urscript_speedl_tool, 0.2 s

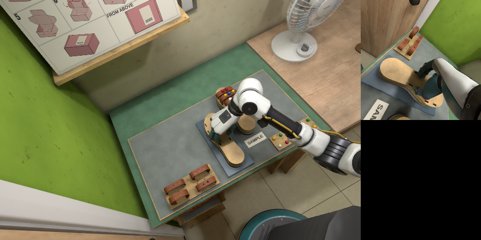R 28 807 354, -1 100 -1, -90 -1 -44, 30, tips 15 24 124, 23 70 125, 6 69 125, -10 40 66, -22 39 60. Base. Camera 896, -15 87 47, 99 17 0

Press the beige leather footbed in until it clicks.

speedl(in_tool([0.003, -0.001, 0.011, 0.00, 0.00, 0.00]), a=5)
rq_move(176)
set_thumb([0.000, 0.000, 0.000])
set_index([0.000, 0.000, 0.000])
set_middle([0.000, 0.000, 0.000])
set_ring([0.000, 0.000, 0.000])
set_little([0.000, 0.000, 0.000])
set_base([0.000, 0.000, 0.00])
